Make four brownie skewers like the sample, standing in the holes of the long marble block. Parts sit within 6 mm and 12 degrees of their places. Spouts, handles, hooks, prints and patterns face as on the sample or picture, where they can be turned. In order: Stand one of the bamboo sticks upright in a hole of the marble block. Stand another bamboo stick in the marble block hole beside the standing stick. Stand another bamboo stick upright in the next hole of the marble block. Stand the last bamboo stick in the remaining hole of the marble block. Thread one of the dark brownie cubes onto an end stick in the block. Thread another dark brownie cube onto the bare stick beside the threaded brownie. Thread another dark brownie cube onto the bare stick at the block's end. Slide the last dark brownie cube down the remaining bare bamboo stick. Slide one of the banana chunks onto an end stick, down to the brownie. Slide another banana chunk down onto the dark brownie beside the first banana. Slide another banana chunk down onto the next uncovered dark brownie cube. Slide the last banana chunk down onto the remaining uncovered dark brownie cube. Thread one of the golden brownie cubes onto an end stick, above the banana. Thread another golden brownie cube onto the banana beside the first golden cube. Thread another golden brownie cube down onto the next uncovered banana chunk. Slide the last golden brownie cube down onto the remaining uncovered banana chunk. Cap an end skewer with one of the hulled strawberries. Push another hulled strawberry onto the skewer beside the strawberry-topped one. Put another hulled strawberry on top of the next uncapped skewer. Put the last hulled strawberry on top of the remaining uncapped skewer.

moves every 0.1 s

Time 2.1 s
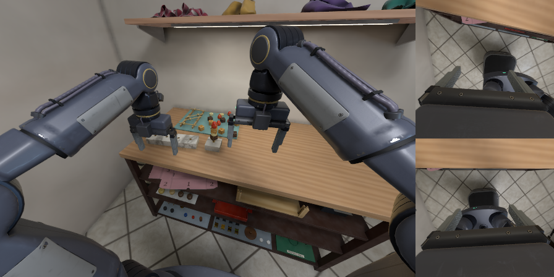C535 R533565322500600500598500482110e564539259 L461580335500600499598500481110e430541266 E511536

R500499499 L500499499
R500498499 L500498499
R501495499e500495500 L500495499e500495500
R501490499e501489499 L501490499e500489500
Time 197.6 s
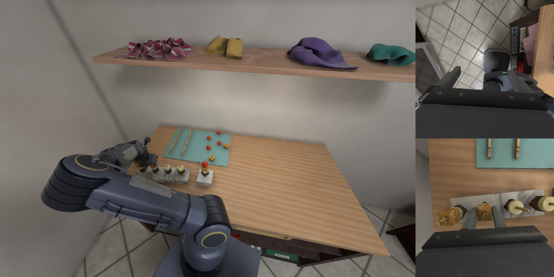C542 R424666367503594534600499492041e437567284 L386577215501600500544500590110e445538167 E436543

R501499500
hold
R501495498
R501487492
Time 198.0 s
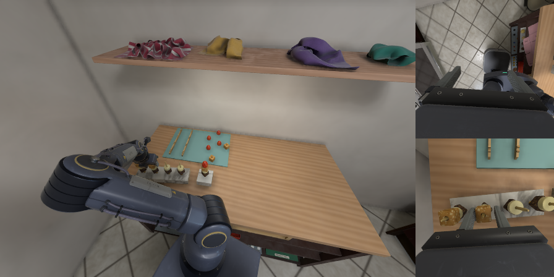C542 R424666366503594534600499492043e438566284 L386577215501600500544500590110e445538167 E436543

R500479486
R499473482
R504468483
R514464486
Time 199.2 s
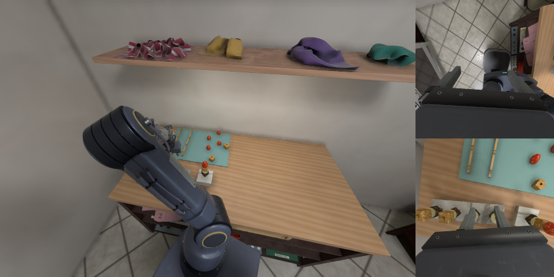C542 R453651373496594534599500510043e466544297 L386577215501600500544500590110e445538167 E436543

R547510529500492500500
R547509529500492500500
R547509529500493500500
R548510529501493500500
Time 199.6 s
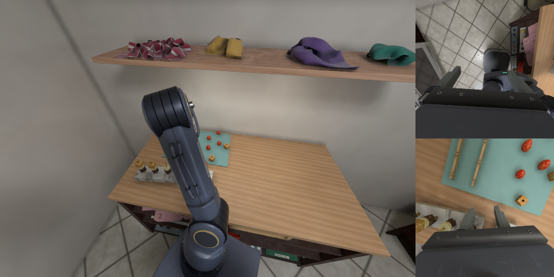C542 R476657387492594533597500523043e483544315 L386577215501600500544500590110e445538167 E436543

R547510528501492500500
R548510529500492500500e525512530
R549510529500493500500
R548510528500493500500
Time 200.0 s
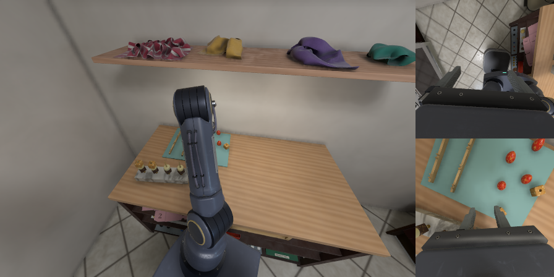C542 R496661400488594532594500534043e494549329 L386577215501600500544500590110e445538167 E436543

R548510527500492500500
R547510527500491500500
R545510526501490500500
R543511525501490500500
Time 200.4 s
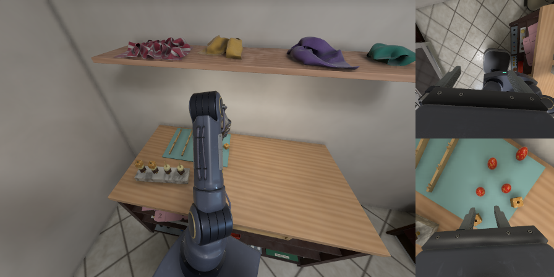C542 R515666412484594530589501546043e503558341 L386577215501600500544500590110e445538167 E436543

R542516524500491500500
R540522523500494500500
R538525522501496500500
R529523517501497499500
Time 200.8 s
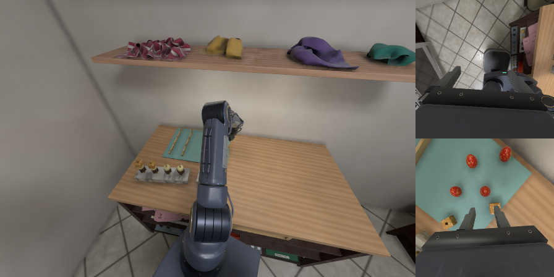C542 R532675423480594528583501555043e511573352 L386577215501600500544500590110e445538167 E436543

R518517510501498499500
R508508503500499500500
hold
hold
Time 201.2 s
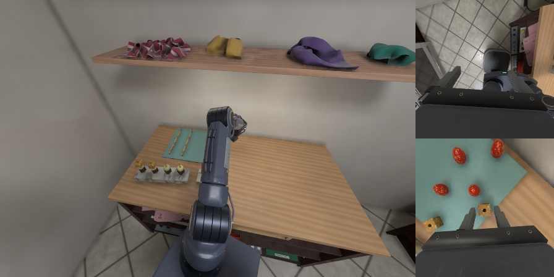C542 R536680426480594527582501557043e514579356 L386577214501600500544500590110e445538167 E436543

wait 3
R500498499
hold
R500498498
hold
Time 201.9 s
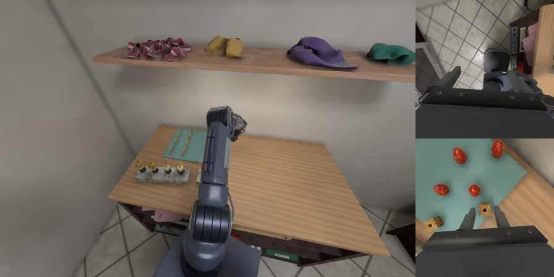C542 R536680425480594528582501557043e514579355 L386577215501600500544500590110e445538167 E436543

hold
R500510499e498507504
R500521499501500500500e499514507
R500526499
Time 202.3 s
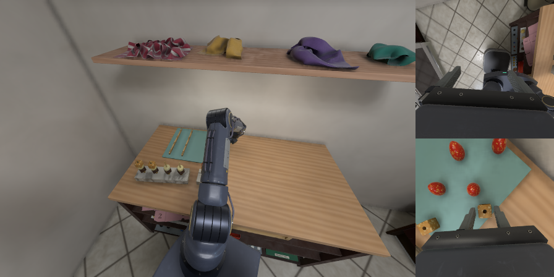C542 R536686426480594528582500557043e514581357 L386577215501600500544500590110e445538167 E436543

R501521499
R500512498
R500503498
hold
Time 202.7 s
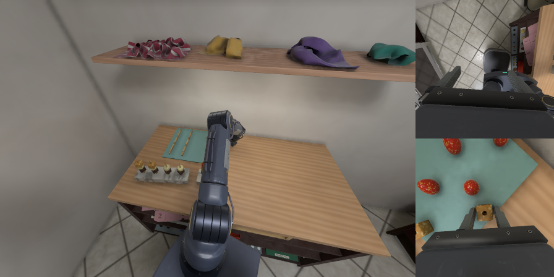C542 R536690425480594528582500557043e515585358 L386577215501600500544500590110e445538167 E436543

R501499499500499500483
R501499499
hold
hold
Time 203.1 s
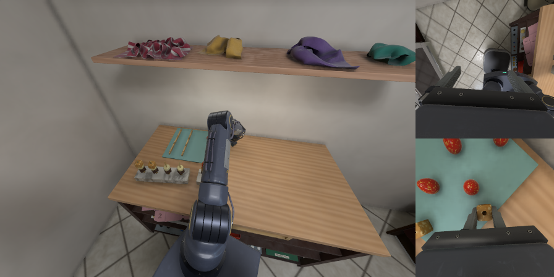C542 R536690425480594528582500558029e515585358 L386577215501600500544500590110e445538167 E436543

hold
hold
R500496499
R499485498
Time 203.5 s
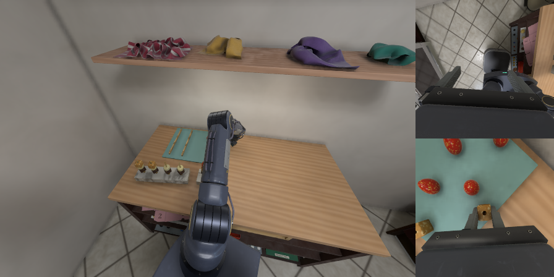C542 R536689425480594528582500558028e515585358 L386577215501600500544500590110e445538167 E436543

R496474496
R485469489500502500500
R473472482500504500500
R466477477500507500500
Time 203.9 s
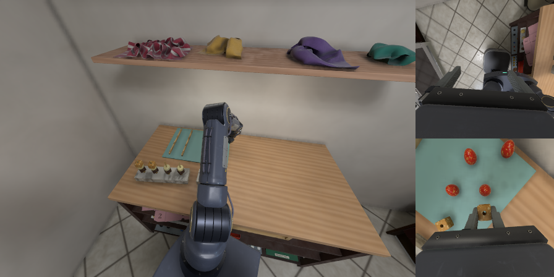C542 R528678420481594529584500554028e510573353 L386577214501600500544500590110e445538167 E436543

R464483476500510500500
R461485475500510500500
R459484472500509500500
R458484471500509500500
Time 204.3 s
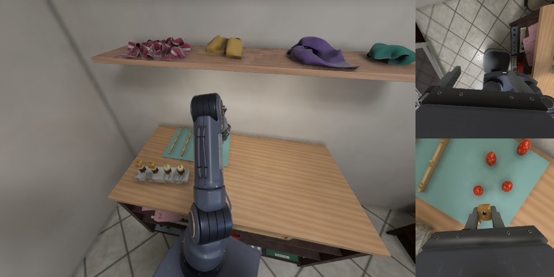C542 R511671409486594532591500541028e502560343 L386577215501600500544500590110e445538167 E436543

R459484472500509500500
R457484472499509500500e474478472
R457484472499509500500e472481471
R456484472500509500500e472483470
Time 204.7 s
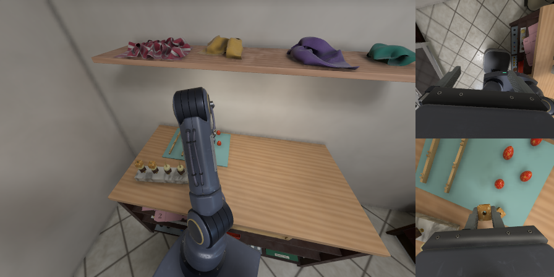C542 R493665398491594533596500529028e492550331 L386577215501600500544500590110e445538167 E436543

R457484471500509500500e470485468
R456484471500509500500e465489465
R456484472500509500500e461493462
R456484472500509501500e459496458
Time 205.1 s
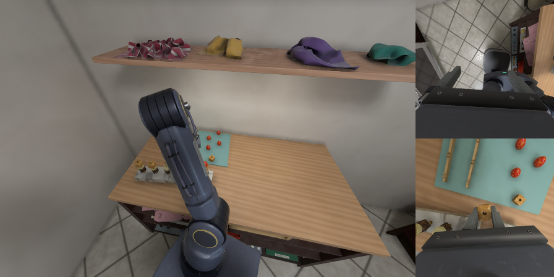C542 R474658386495594534599499515028e478545316 L386577215501600500544500590110e445538167 E436543

R457484472500509501500e460500456
R457484472500509500500
R456484472500509500500
R458485473500509500500
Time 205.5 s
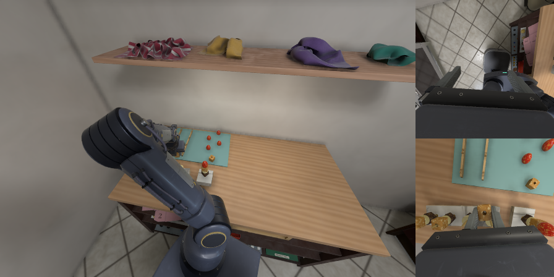C542 R459653376499594535600499503028e461547296 L386577215501600500544500590110e445538167 E436543

R459485473500509500500
R467488478500507500500
R476491484500505501500
R488495492
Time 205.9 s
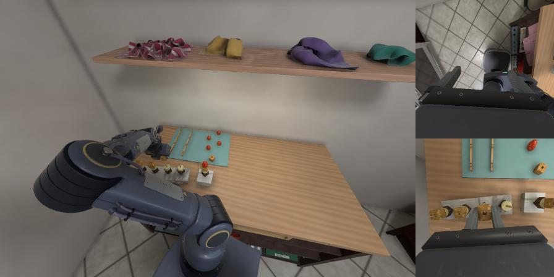C542 R443647366503594535600500492028e452552279 L386577215501600500544500590110e445538167 E436543

R497498498
hold
hold
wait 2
R502500500
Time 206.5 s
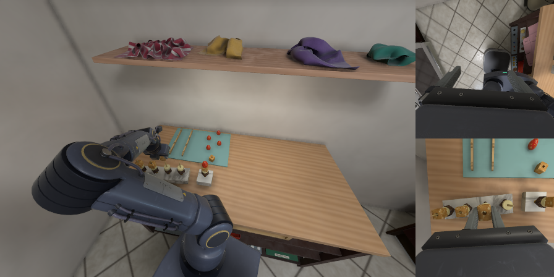C542 R443647365503594535600500492028e451552279 L386577215501600500544500590110e445538167 E436543

R502500501
hold
hold
hold
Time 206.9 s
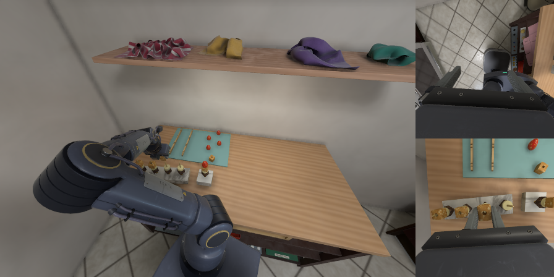C542 R443647366503594535600500492028e451552279 L386577215501600500544500590110e445538167 E436543

R501508499
R501515498
R501515499
R501511500
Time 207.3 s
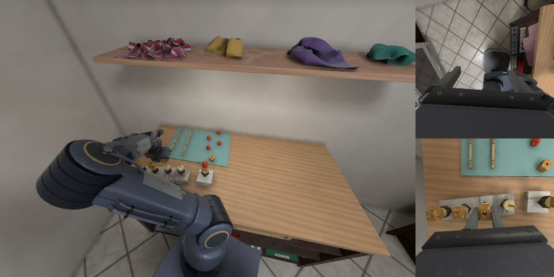C542 R443653366503594535600500492028e450553281 L386577215501600500544500590110e445538167 E436543

R501510500
R501510499
R501513500
R501517499
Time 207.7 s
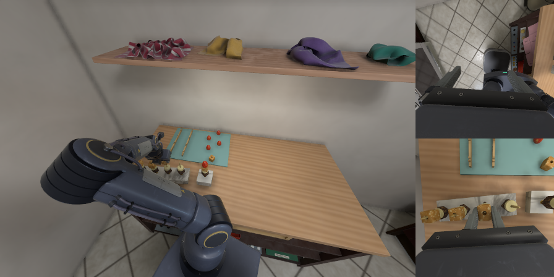C542 R443657366503594535600500492028e449554283 L386577215501600500544500590110e445538167 E436543

R501522500
R501522500
R502518500
R502514499
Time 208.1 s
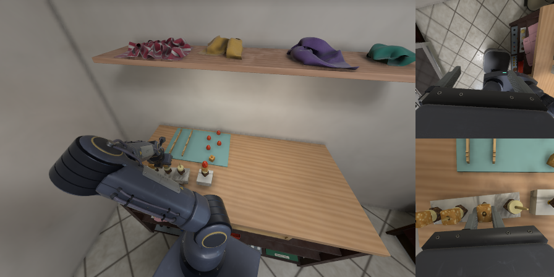C542 R443664366503594535600500492028e446557288 L386577215501600500544500590110e445538167 E436543

R501508499
hold
R501502500
hold
R501499500
hold
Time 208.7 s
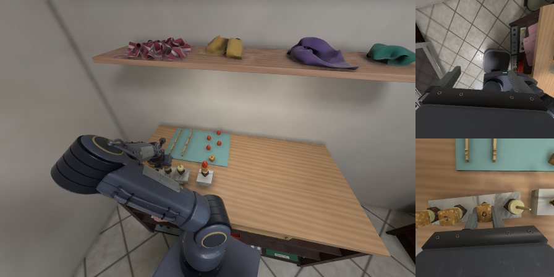C542 R443666366503594535600500492028e446557289 L386577215501600500544500590110e445538167 E436543

hold
hold
R501499500500500500512
hold
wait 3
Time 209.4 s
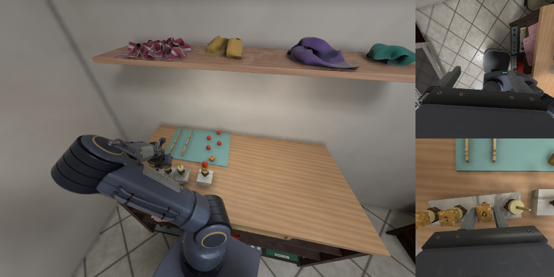C542 R443666366503594535600500492040e446557289 L386577215501600500544500590110e445538167 E436543

hold
hold
R501497499496500500500
R501493499492500501500
R501489500489500501500
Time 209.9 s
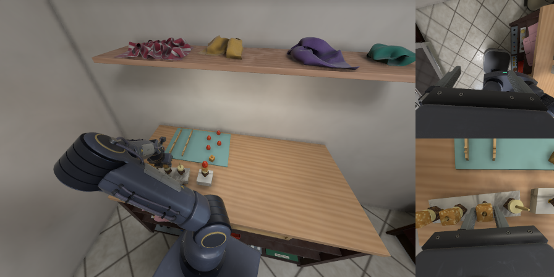C542 R443665365503596529600500492040e447556291 L386577215501600500544500590110e445538167 E436543

R501486499486500501500
R501484499485500501500
R501484499486500502500
R501486499488500501500
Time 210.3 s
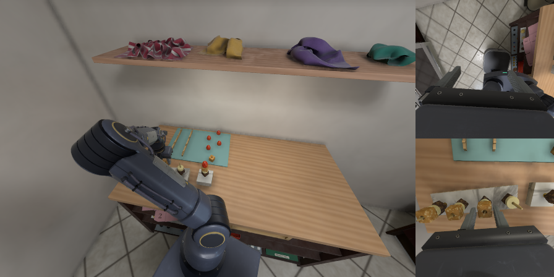C542 R443659365501600509600500492040e452554298 L386577215501600500544500590110e445538167 E436543

R501489499491500501500
R501494499495500500500
R501498499498500500500
hold
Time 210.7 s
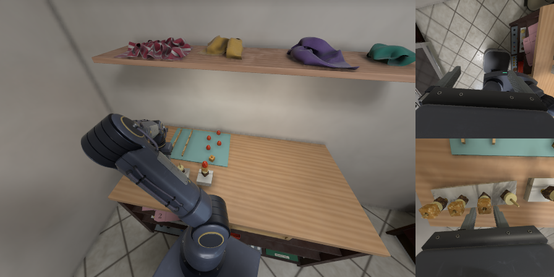C542 R443656365501600500600499492040e453553301 L386577215501600500544500590110e445538167 E436543

R500500499500501501473
hold
R501499500500500500500
R501499500
hold
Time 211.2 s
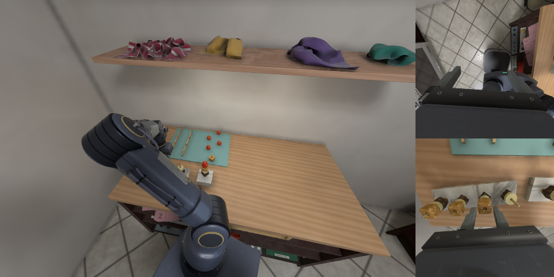C542 R443656365500600500600500492040e454553301 L386577215501600500544500590110e445538167 E436543

hold
hold
hold
hold
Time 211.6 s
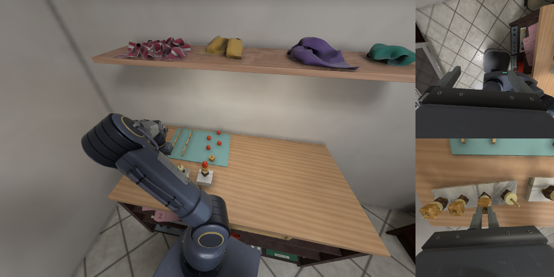C542 R443656365500600500600500492013e454553301 L386577215501600500544500590110e445538167 E436543

R501504499
R501509499
R501512500
R501511501
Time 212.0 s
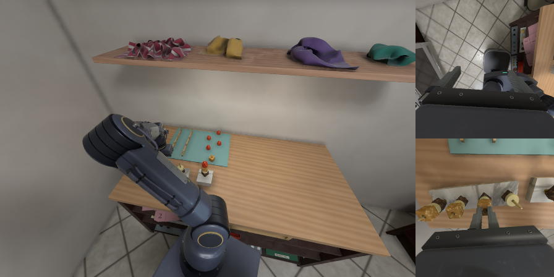C542 R443659365500600500600500492013e453554302 L386577215501600500544500590110e445538167 E436543

R502508500
R502505499
R501502499
hold
hold
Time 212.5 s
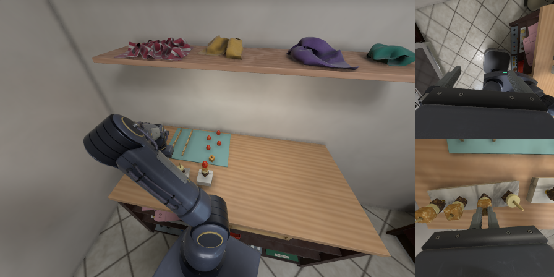C542 R443661365500600500600500492013e452555303 L386577215501600500544500590110e445538167 E436543

R501499500
R501495501
R502493509
R503492519500500500530e498506511
R507495526e497509517
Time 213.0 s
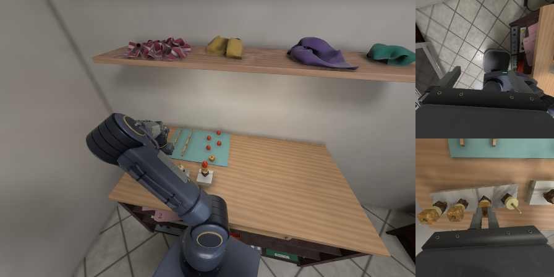C542 R443658369500600500600500492013e452556305 L386577215501600500544500590110e445538167 E436543

R511497529
R518501523501497501500
R525506515502493501500
R526507509503489501500
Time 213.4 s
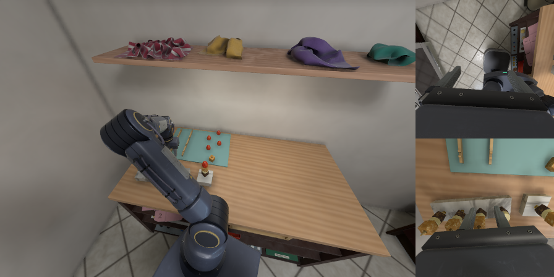C542 R450659379500600501600500496043e455557313 L386577214501600500544500590110e445538167 E436543

R522507507504485502500
R525508507504483502500
R533510509504483502500
R539512511505482502500
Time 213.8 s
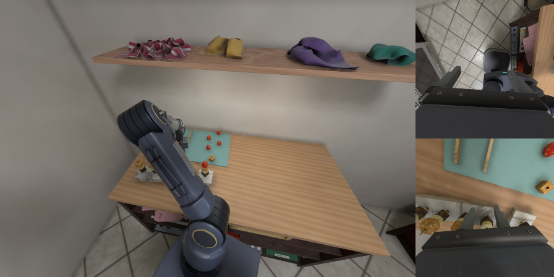C542 R462663382496600506598503520043e464554319 L386577215501600500544500590110e445538167 E436543

R539512511505482502500
R538512510504483502500
R538512510504483502500e528502521
R538512511504482502500
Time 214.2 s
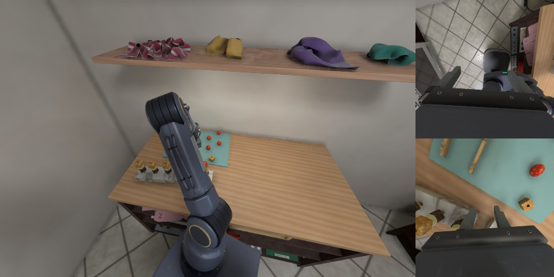C542 R478669387491599510589504545043e476553328 L386577215501600500544500590110e445538167 E436543

R539513511505482502500
R539513511505482502500
R539512510504482502500
R538512511504483502500
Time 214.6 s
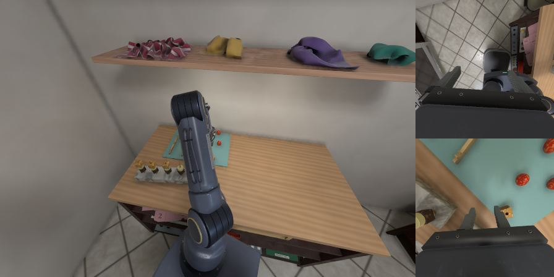C542 R494675392485598513574503567043e490556337 L386577215501600500544500590110e445538167 E436543

R538512511505483502500
R532510508504485501500
R524507505503489501500
R514504503502494501500
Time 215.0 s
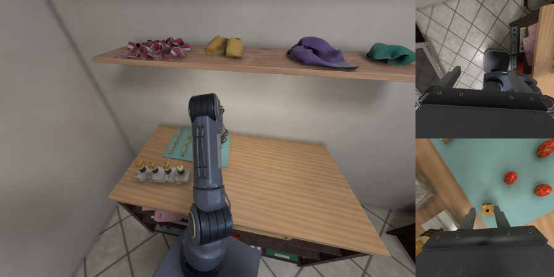C542 R507679396479597515558500581043e501561343 L386577215501600500544500590110e445538167 E436543

hold
hold
hold
hold
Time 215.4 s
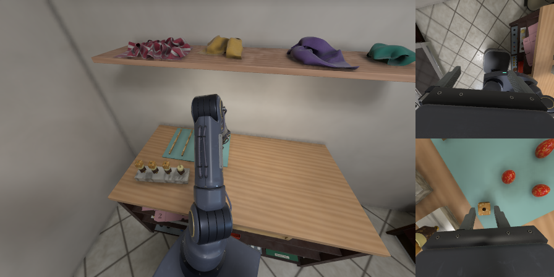C542 R509680397479597515557500582043e502561344 L386577215501600500544500590110e445538167 E436543

hold
hold
R500498498
hold
R500499498
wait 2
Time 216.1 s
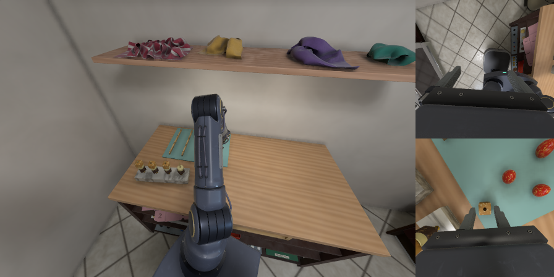C542 R509680396479597515557500582043e502561344 L386577215501600500544500590110e445538167 E436543

R500510499
R500521499
R501525499500501500500
R501522499
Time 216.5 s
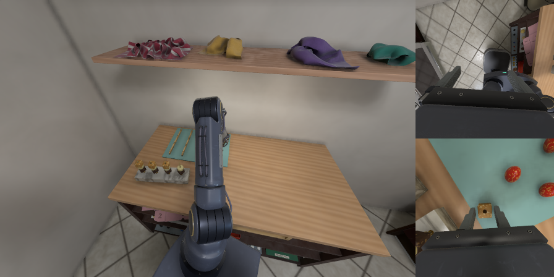C542 R508687396479597515557500582043e503565348 L386577215501600500544500590110e445538167 E436543

R501513499
hold
hold
R500498499500500500483
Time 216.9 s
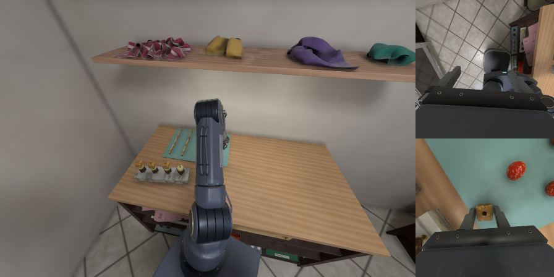C542 R509691396479597515558500582043e503568349 L386577215501600500544500590110e445538167 E436543

hold
hold
hold
hold
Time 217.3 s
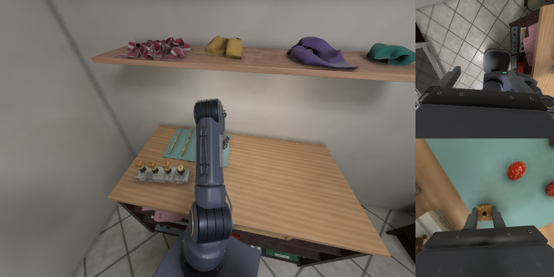C542 R508690396479597515558500582029e503568349 L386577215501600500544500590110e445538167 E436543

hold
R500497499
R500487498
R497474497e492483487
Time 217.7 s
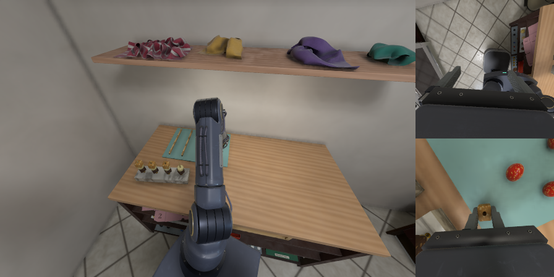C542 R508687396479597515558500582027e503566348 L386577215501600500544500590110e445538167 E436543

R489467491500502500500
R482468486500505500500
R483476487500510500500
R486484489500515500500
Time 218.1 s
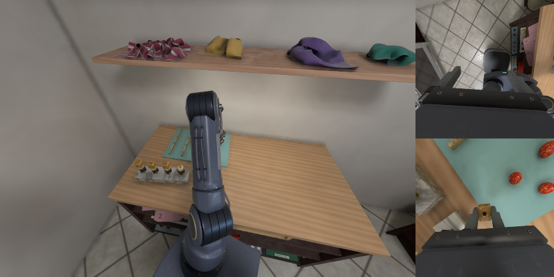C542 R502676392481597517566500575027e499556339 L386577215501600500544500590110e445538167 E436543

R483485487500518500500
R477481483500518500500
R473479480500518500500
R473480480500518500500
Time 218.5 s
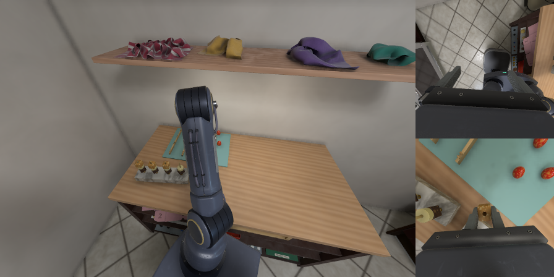C542 R493669386485597521582500558027e494548329 L386577215501600500544500590110e445538167 E436543

R472479480500518500500
R471478479499518500500
R471479479499518500500e471490464
R471479480500518500500e467493462
